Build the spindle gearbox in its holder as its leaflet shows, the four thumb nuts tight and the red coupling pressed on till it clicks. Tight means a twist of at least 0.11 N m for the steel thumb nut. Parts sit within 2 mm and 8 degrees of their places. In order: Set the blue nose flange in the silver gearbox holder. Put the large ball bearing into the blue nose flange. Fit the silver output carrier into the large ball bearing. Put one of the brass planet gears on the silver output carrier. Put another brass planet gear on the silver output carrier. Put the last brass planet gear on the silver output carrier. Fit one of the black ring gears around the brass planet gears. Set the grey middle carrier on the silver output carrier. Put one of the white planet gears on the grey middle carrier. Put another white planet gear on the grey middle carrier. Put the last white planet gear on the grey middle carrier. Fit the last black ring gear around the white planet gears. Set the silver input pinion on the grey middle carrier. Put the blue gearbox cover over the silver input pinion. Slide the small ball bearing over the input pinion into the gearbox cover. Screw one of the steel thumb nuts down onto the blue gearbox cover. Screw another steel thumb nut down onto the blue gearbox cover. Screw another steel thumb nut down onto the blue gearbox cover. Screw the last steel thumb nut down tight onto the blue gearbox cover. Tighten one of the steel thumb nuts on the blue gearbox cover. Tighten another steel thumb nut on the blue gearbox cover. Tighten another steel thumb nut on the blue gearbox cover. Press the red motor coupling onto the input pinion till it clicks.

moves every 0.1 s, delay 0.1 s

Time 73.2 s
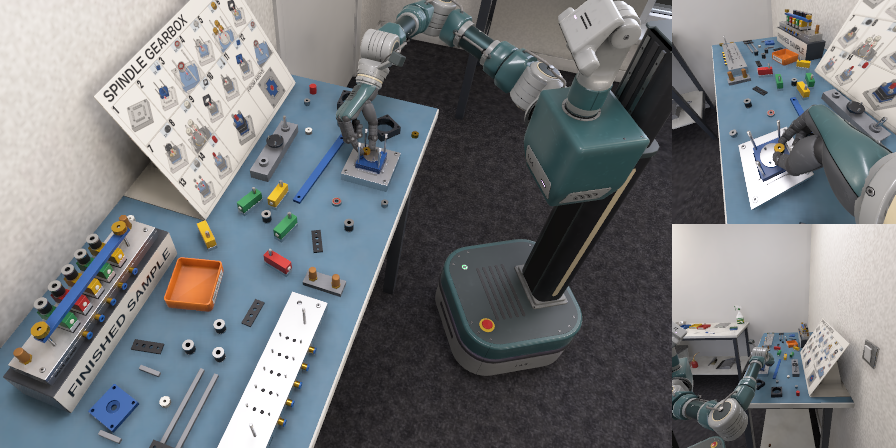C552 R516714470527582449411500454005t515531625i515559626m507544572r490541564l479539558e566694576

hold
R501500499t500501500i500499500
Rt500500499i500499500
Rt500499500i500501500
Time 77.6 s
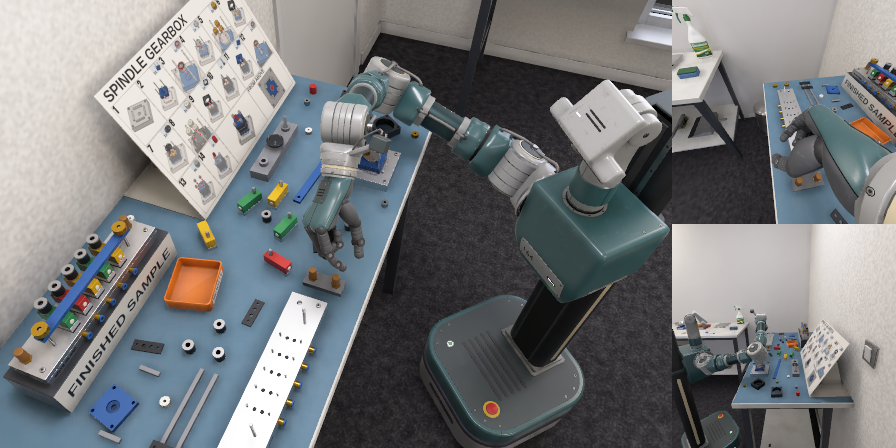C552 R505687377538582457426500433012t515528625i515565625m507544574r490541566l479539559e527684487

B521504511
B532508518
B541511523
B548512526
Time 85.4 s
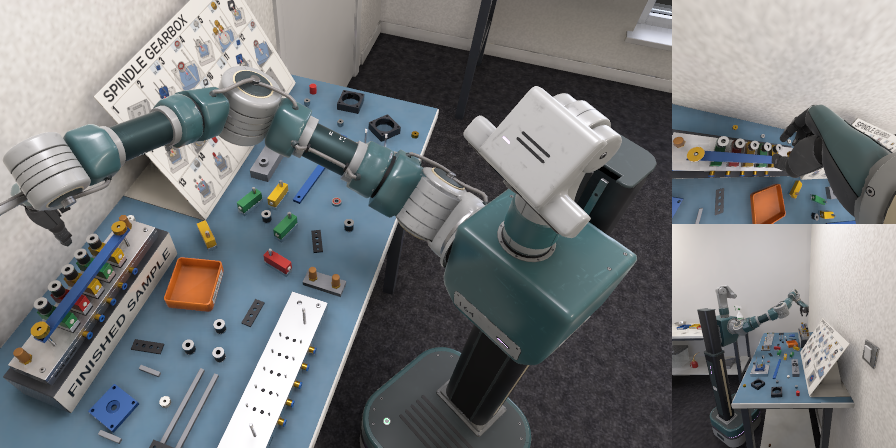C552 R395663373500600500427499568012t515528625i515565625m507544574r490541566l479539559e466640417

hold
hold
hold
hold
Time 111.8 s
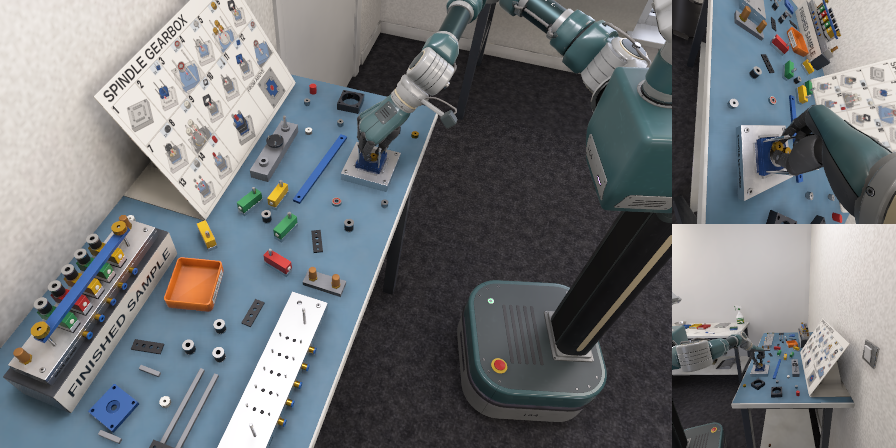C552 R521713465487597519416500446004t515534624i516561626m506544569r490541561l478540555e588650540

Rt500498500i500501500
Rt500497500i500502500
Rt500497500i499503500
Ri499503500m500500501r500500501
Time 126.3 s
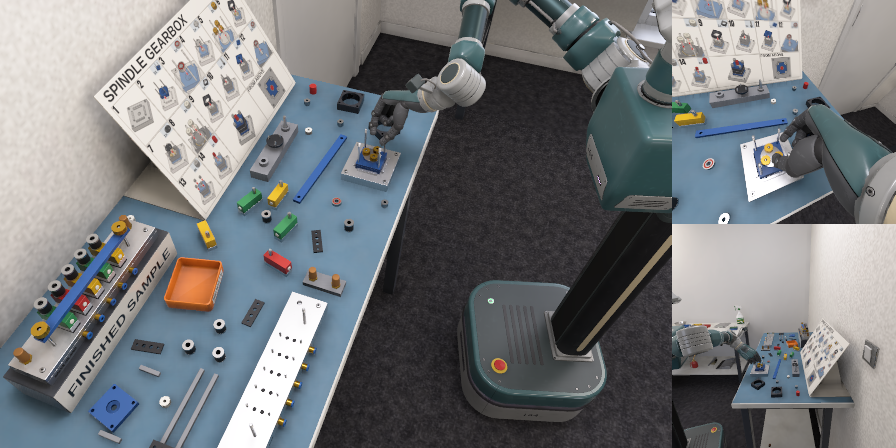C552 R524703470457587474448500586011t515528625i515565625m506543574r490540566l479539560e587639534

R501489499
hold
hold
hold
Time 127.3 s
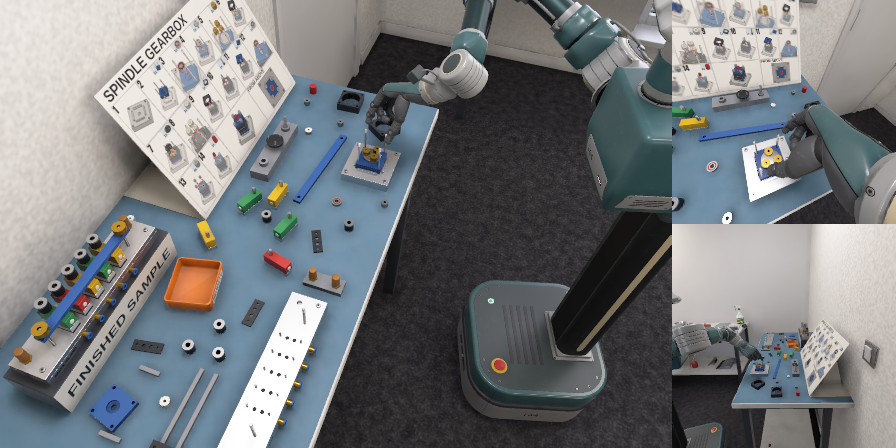C552 R524699471457587475448500586053t514505627i517589627m504557610r489543597l480537579e588637535

Rm500525502r500535505l495549504
Rm500512499r500517498l499526493
Ri501501500r500507499l500510495
Rm500502500r500505499
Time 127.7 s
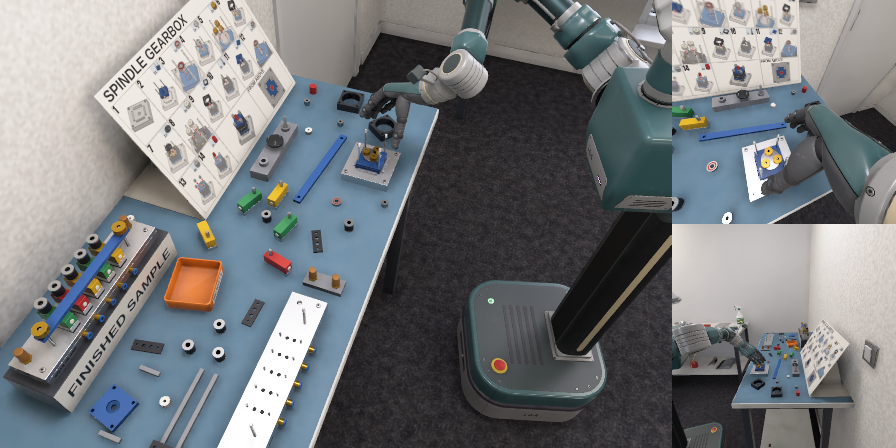C552 R524699471457587475448500586096t515488623i520605624m504605625r488602623l472600605e588637535

hold
hold
R498497507501497498500t500510502i500496501m500496500r500496500l500497502e508499506
R495495516502493496500t500511502i500491501m500490500r500490500l500492504e517499515
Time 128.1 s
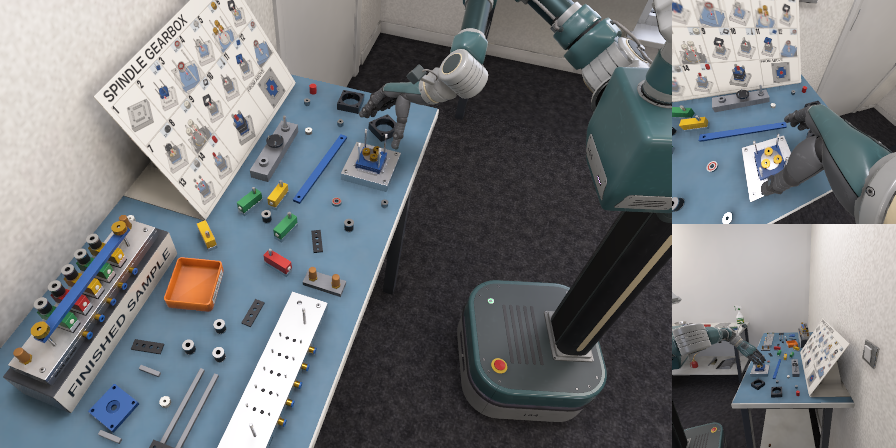C552 R524699471458587475448500585096t515488623i521605624m504606625r488607622l472604603e588637535

R492494529504489494500i500488501m500488500r500488500l501491505
R490496538506485492500t500505500m500490500r500495500l500497502
R486498548509481490500t500504500i500498499m500495500r500495500l500497501
R483498554510478490500t500501500i500501500m500499500
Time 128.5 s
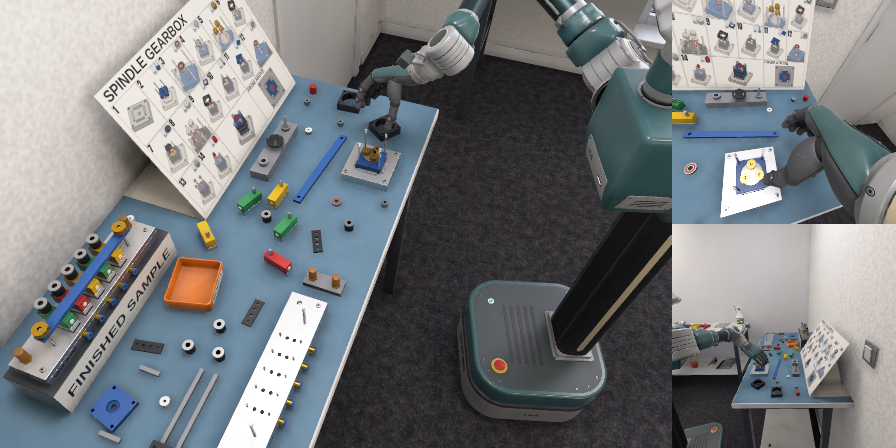C552 R520698484471592475435500576078t515500625i521592626m504593625r488596622l472595607e597638542

R482499558512476490500t500506500i500497500m500498500
R482501559513476491500t500502500i500499500m500499500e520510515
R484508556514477493500t500506500i500497500m500498500e513509510
R486514551514479494500t499498500i500501500m500501500l501498501
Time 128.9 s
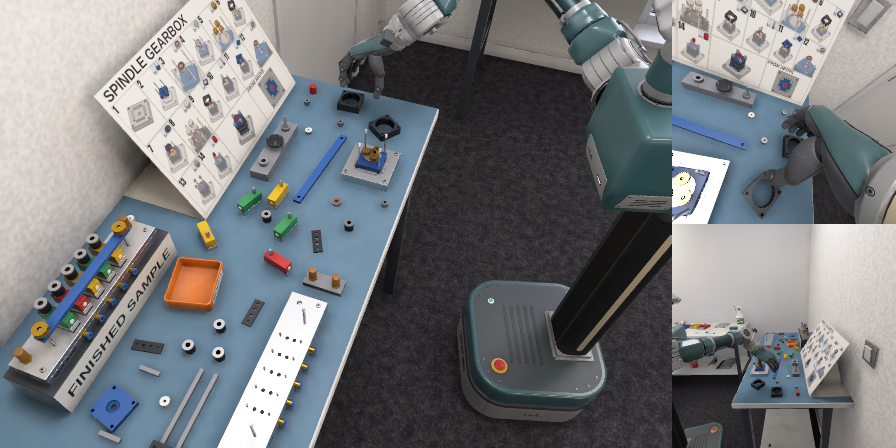C552 R514698508491598485414500552073t516504625i521591626m504592625r488592622l472594607e607643551

R489522541512483496500e503520508
R492527530508487497500t500497500m500501500l500499500
R496529518505492499500l500501500
R499525509503496500500
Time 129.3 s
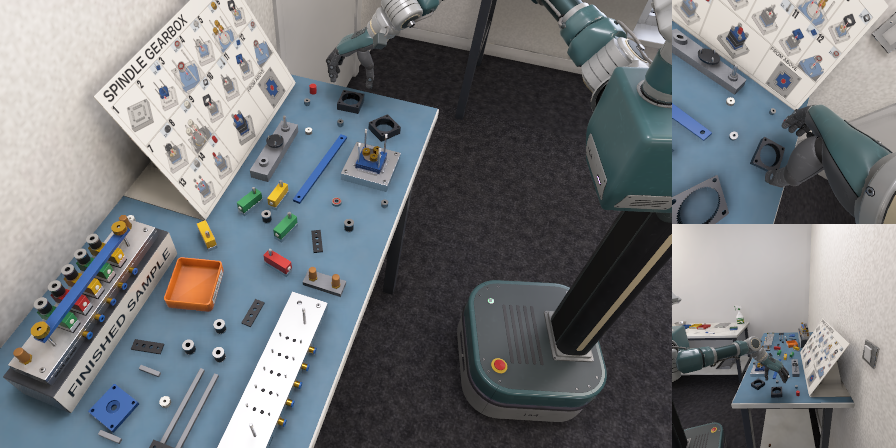C552 R510708524500600498405501532075t515502625i521592626m504592625r488592622l473592608e609649554

R500518503
R501512500501499500500
R501506499
R501503499
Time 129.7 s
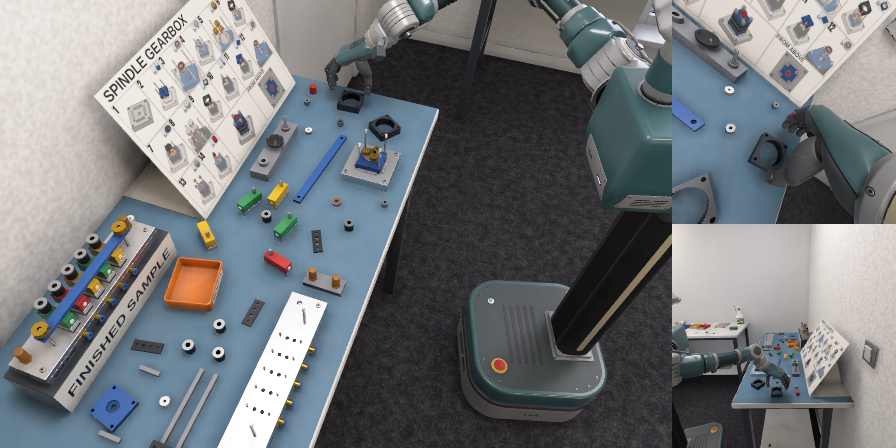C552 R509715526500600500404500529075t515502625i521592626m504592625r488592622l472593608e608652555

hold
hold
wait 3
R502506498
R503512497
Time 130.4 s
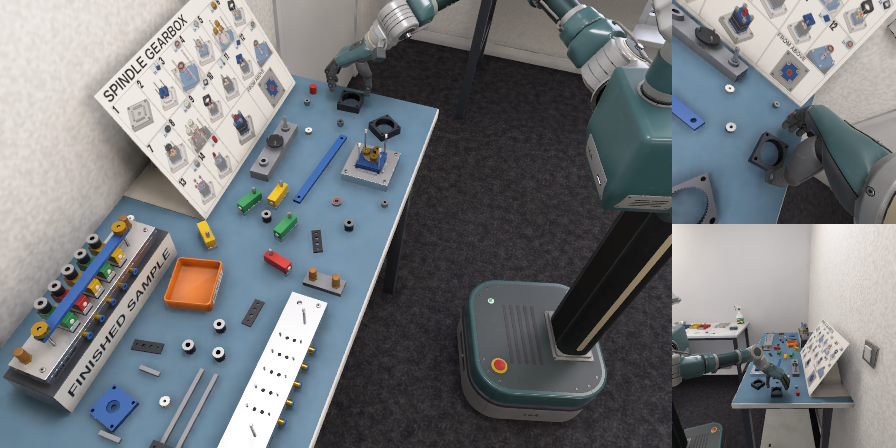C552 R509716526500600500404500529075t515502625i521592626m504592625r488592622l472593608e608652555

R503516497500501500500
R502514498
R502511498
R501508499
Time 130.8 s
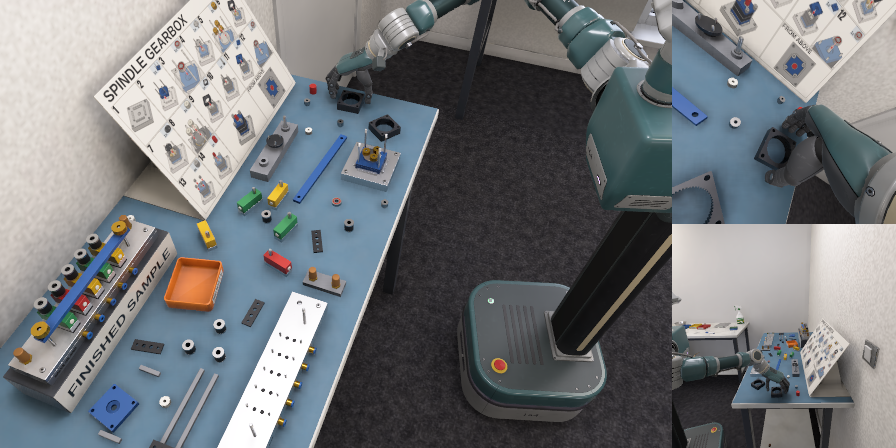C552 R510722526500600500405500530075t515502625i521592626m504592625r488592622l472593608e607654555

hold
hold
hold
Rt500504500i500496500m500494500r500495500l500491502
Rt500510500i500490500m500489500r500489500
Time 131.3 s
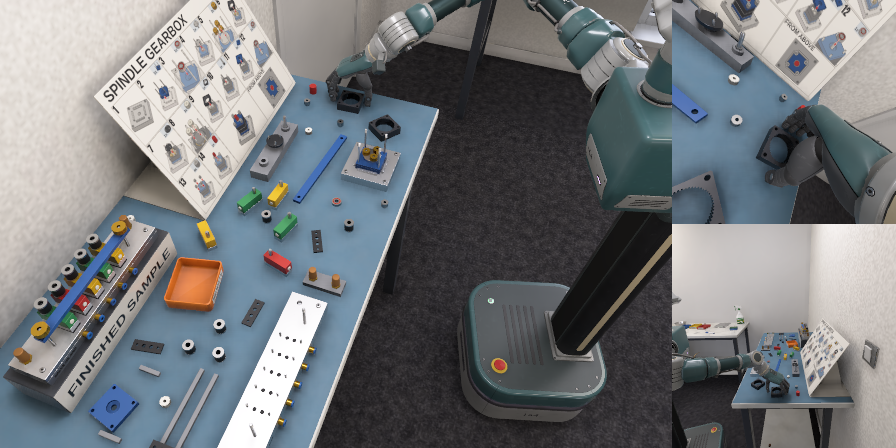C552 R510723526500600500405500530075t515502625i521591626m504592625r488592622l472593608e607655555

Rt500511500i500489500m500488500r500488500l500493501
Rt500509500i500491500m500495500r500495500l500496500
Rt500503500m500496500r500496500l500497500
Ri500499500m500499500r500499500l500495500
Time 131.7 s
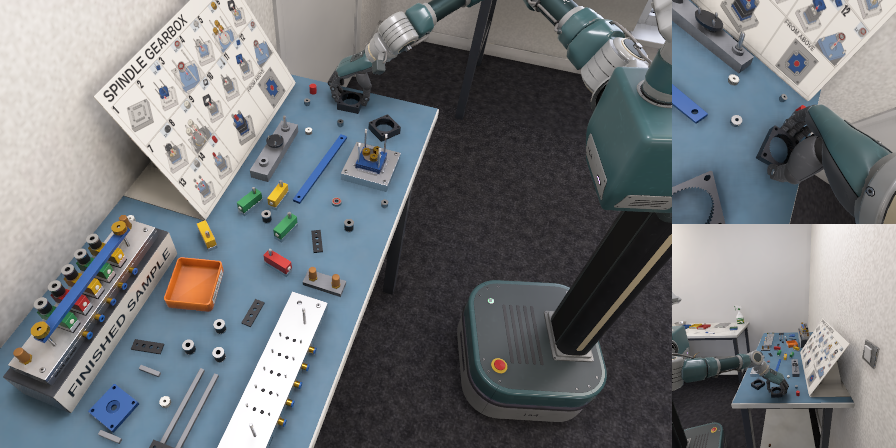C552 R510723526500600500404500530054t515511625i521580626m504580625r488581622l472582610e607655555

Rt500511499i500496499m500497499r500498500
Rt501520497i500491499m500496499r500497500
Rt501521497m500495499
Rt501522496i500488498m500492499l500497500
R501499499r500496499l500496500
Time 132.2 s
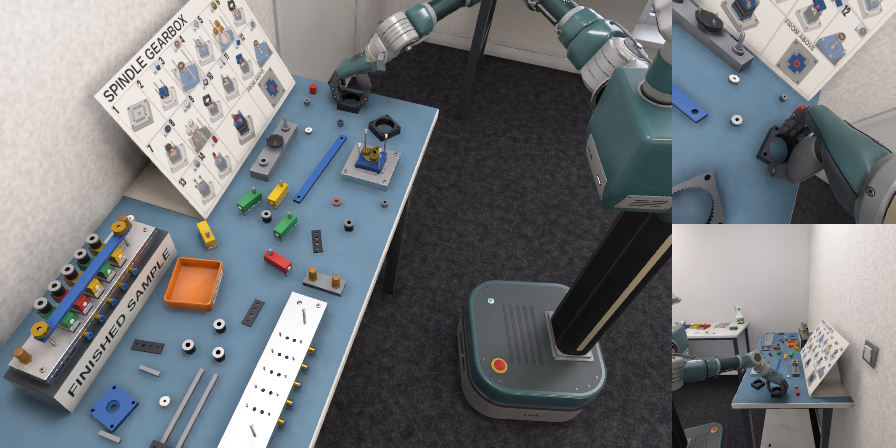C552 R510723525500600500404500530050t516514624i521579625m504579625r488581622l472577610e607655555

Rt500519497
Rt500517498i499491499m500493499
R502497499t499514498i499492499m500494499r500497500
R502489498t499513498i499493499m500495499r500498500
R501478496t499512498i500494499
R502467487t499511499m501496500
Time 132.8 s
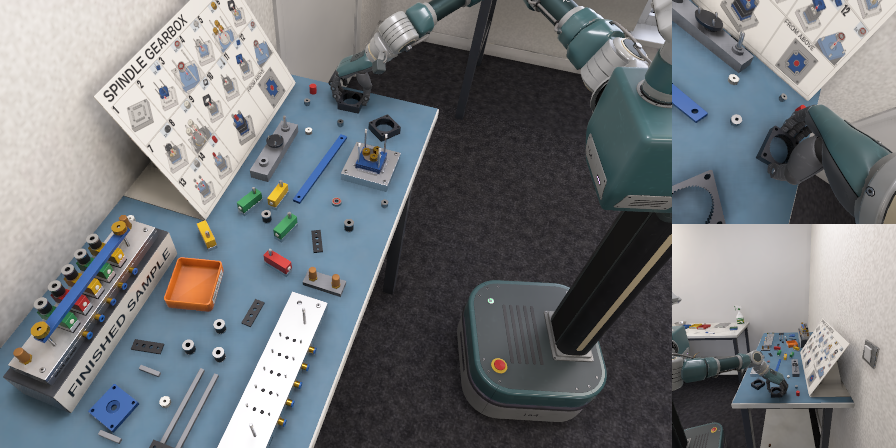C552 R510722526500600500405500530051t516513624i521579625m504579625r487581622l472575610e607654555

R505462476i500495500
R508461459501501500500t500512499m500496499e491480490
R510464447e485476485
R512471438501501499500t500511499m500496499e480476481
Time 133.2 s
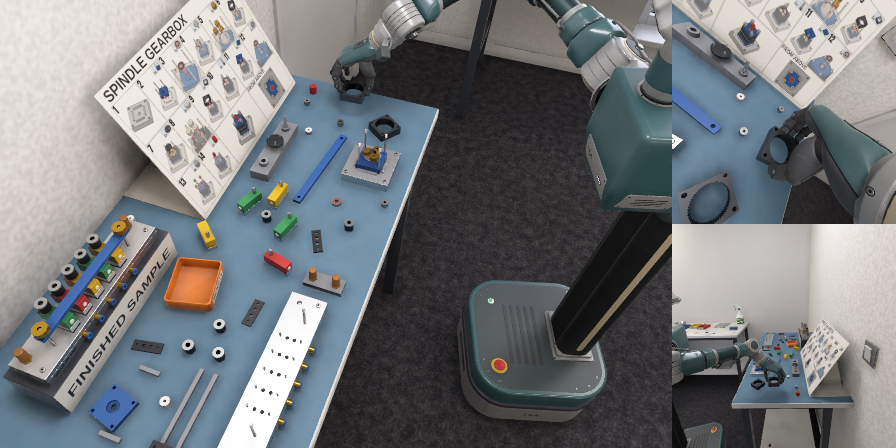C552 R511709517499600500405500530051t515512624i521579625m504579626r487581622l472575610e607649553

R512476436500502499500e476478477
R512480436e474480474
R512481439500502500500t499510499e475479471
R511484445e477481471
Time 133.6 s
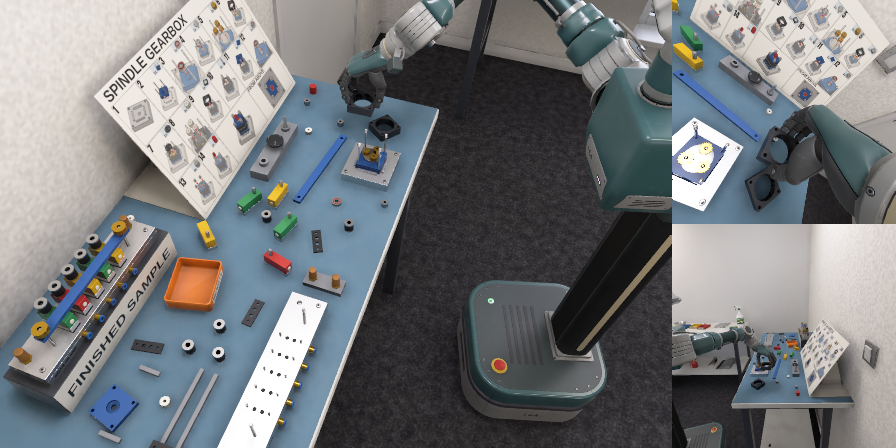C552 R516699492500600500405500532051t515512624i521579626m504579626r487581622l472574610e598640544

R510488452e480484472
R507494461500501500500
R506500469
R504505481
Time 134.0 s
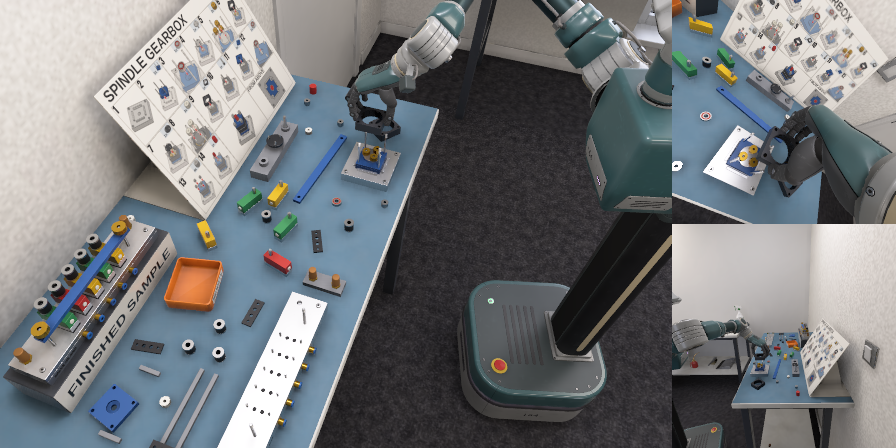C552 R519694472499600500406499534051t515512624i521578626m504579626r487581622l472574610e589633533

R503507490
R502506497
R501503498
R501500498
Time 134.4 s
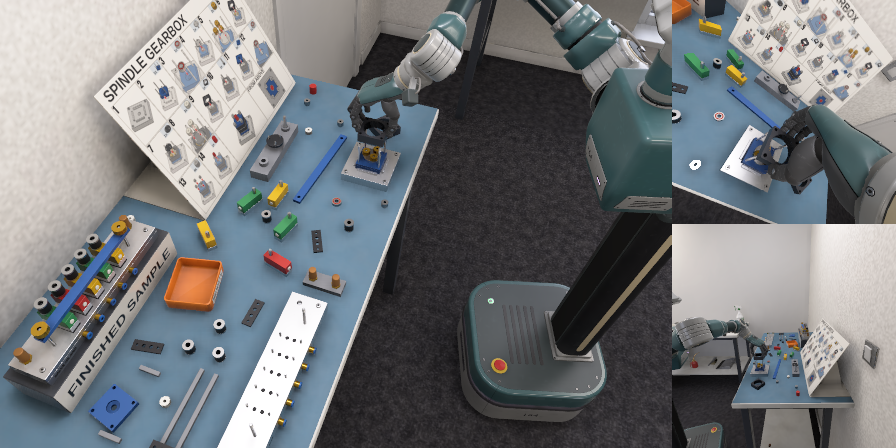C552 R520697467499600500406500534051t515512624i521578626m504579626r487581622l472574610e586633530

Rt500510499
hold
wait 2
R500500499499500500500
R499501499498500501500
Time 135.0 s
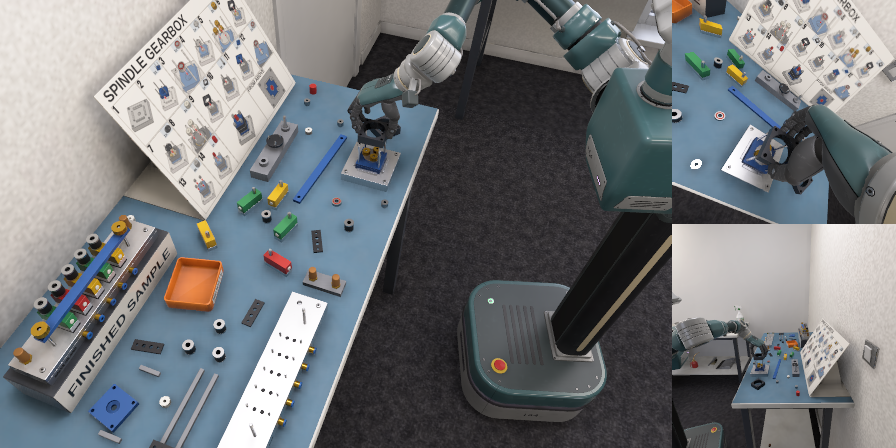C552 R520697467500600500406500534051t515512624i521578626m504579626r487581622l472574610e586633530

R499503500498500501500
R501505500
R501505499499500500500
R501505498
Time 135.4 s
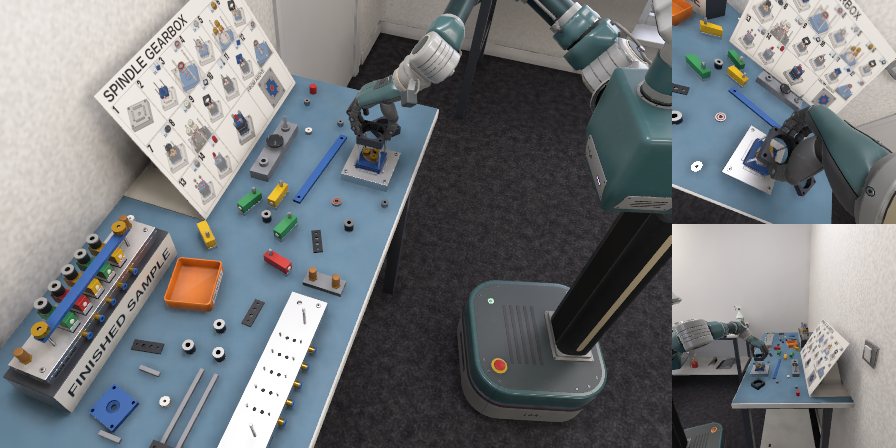C552 R520699467499600498406500534051t515512624i521578626m504579625r487581622l472574610e586634531

R501503499
hold
R501499499
hold
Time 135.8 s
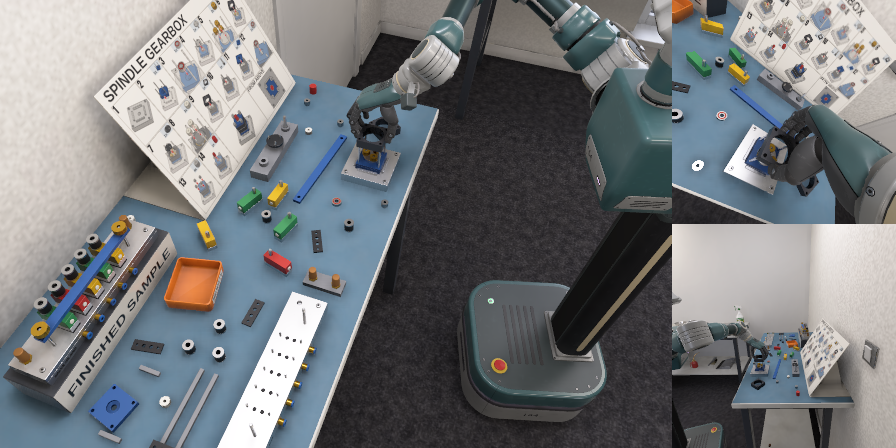C552 R520701467499600497406500534051t515512624i521578626m504579625r487581622l472574610e586635531

hold
R501499499
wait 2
R501506500
R502512500
R502517500
R501515500
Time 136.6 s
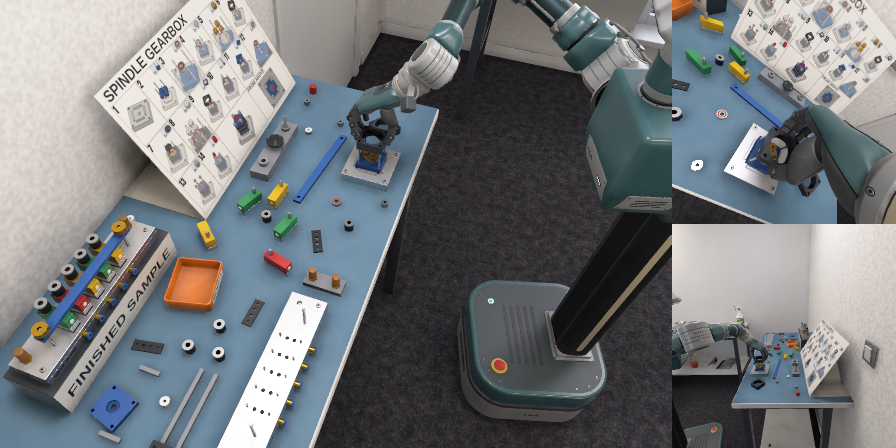C552 R520703467499600497406500534051t515512624i521578626m504579625r487581622l472574610e585636531

R501513499
R501510499
R501508499
R501507499
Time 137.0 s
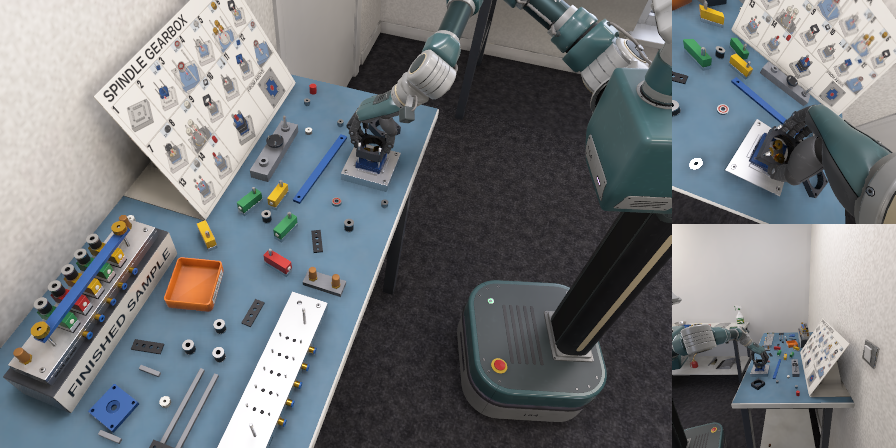C552 R520709467499600497406500534051t515512624i521578626m504579625r487581622l472574610e584639531

R501508499
R501509499t499512499i499495499m501496499r501498500
R501509499t498513499
R501509499
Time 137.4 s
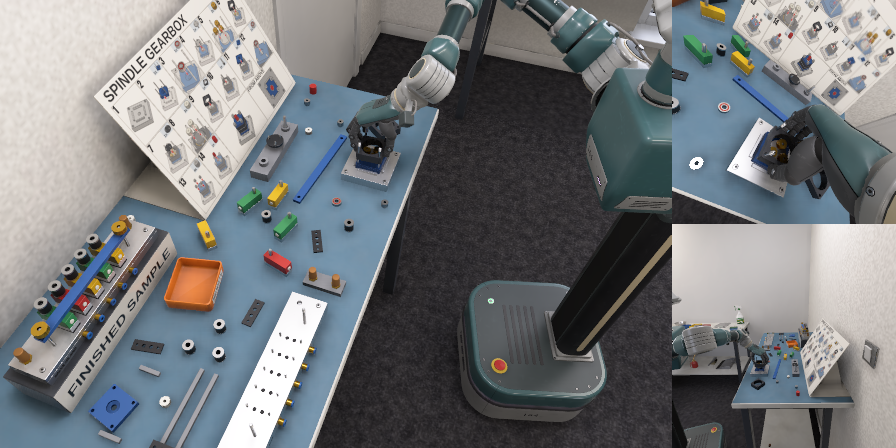C552 R520711467499600497406500534051t516512624i521578625m504578625r488581622l472574610e583640531

Rt498514498
R501505500t499515498i500495499m500495499
Rt499514499i500495500e499499498
hold
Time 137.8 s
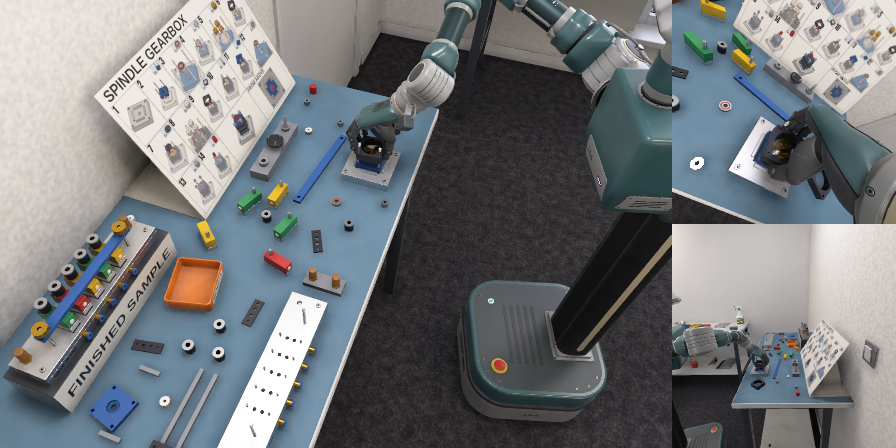C552 R519713467499600497406500534051t515513624i520577625m504578625r488580622l472574610e583641531

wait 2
Rt498512499i500497500m500496500
Rt498511499
hold
Rt498510499i500498499
Rt498509499m501497499
R501500500t498508499
R501497500t498511499i500497500
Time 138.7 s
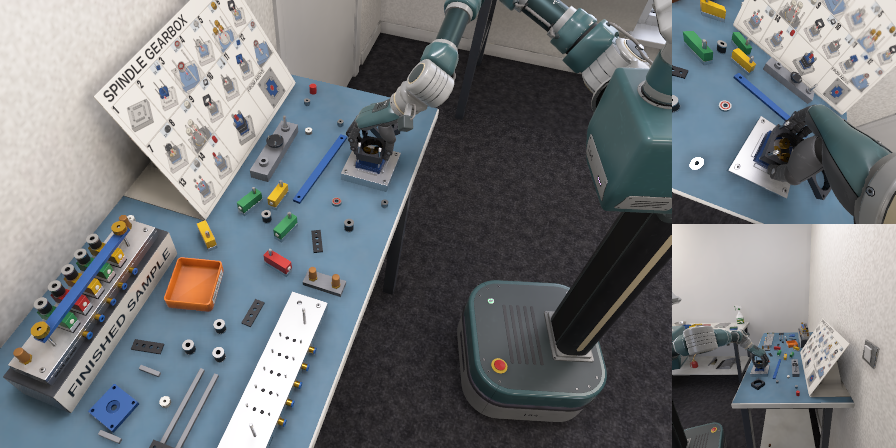C552 R519713467499600497406500534051t515512624i521577625m504578625r488580622l472574610e583640530

R501494499t498516498i500495500m500495499
R501493499t499518498i500494500
R501493499
R501495499t498515498
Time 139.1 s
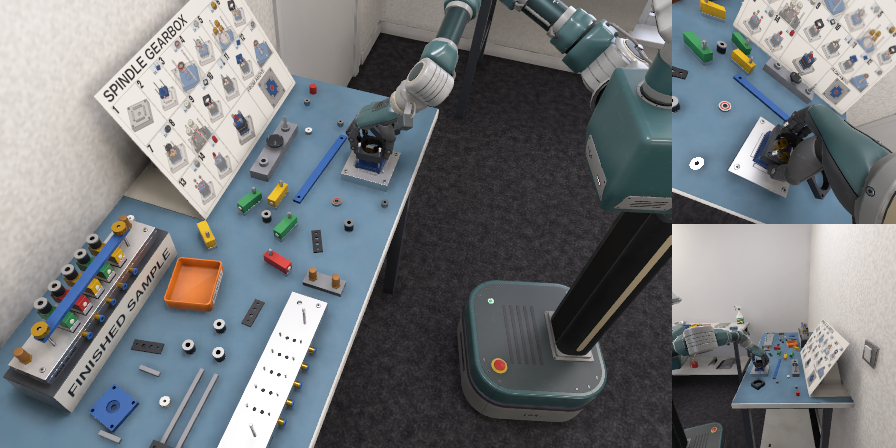C552 R519712467499600497406500534050t516513624i521577625m504578625r488580622l472574610e583640530

Rt498512499i499496499
Rt498510499i499497499m500496499
Rt498508499r499499500
R501498499i500498500
Rt498511499i500497500
